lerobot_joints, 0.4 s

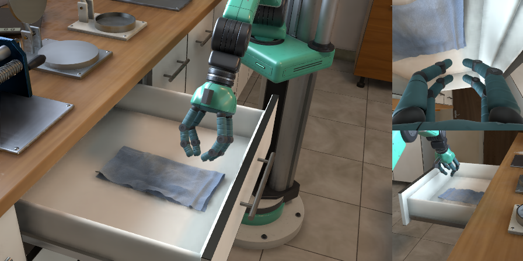R joints -39 53 58 -6 39 -72, 656 462 856, 43 26 -86, -43 90 6, 19, tips 18 -17 147, 18 17 147, -18 18 146, -18 -17 147. Torso joints 656. Camera 1143 1090 1433, -50 -67 -55, -82 57 5
{"j1.pos": -39.0, "j2.pos": 53.5, "j3.pos": 57.6, "j4.pos": -5.9, "j5.pos": 39.1, "j6.pos": -72.3, "grip.pos": 15, "thumb_x.pos": 18.5, "thumb_y.pos": -17.5, "thumb_z.pos": 146.6, "index_x.pos": 18.4, "index_y.pos": 17.5, "index_z.pos": 146.8, "middle_x.pos": -18.4, "middle_y.pos": 17.8, "middle_z.pos": 146.5, "ring_x.pos": -18.4, "ring_y.pos": -17.4, "ring_z.pos": 146.8, "t1.pos": 655.8}

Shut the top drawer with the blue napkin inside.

{"j1.pos": -44.8, "j2.pos": 48.8, "j3.pos": 57.4, "j4.pos": -15.2, "j5.pos": 49.2, "j6.pos": -35.4, "grip.pos": 3, "thumb_x.pos": 18.5, "thumb_y.pos": -9.3, "thumb_z.pos": 146.7, "index_x.pos": 18.4, "index_y.pos": 8.3, "index_z.pos": 146.9, "middle_x.pos": -18.4, "middle_y.pos": 10.2, "middle_z.pos": 146.5, "ring_x.pos": -18.4, "ring_y.pos": -8.0, "ring_z.pos": 146.9, "t1.pos": 655.7}
